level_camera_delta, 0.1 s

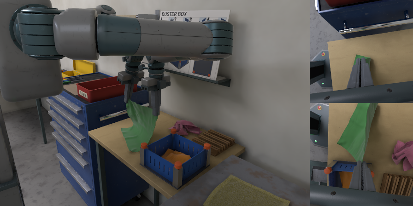R 8 401 935, 0 100 0, 76 0 66, 2. L -142 405 1107, -19 96 22, 75 0 66, 2. Base. Camera 1428, 0 36 93, 100 -1 0

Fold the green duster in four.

R502506499500507500498 L513506506500507500498 B500500500
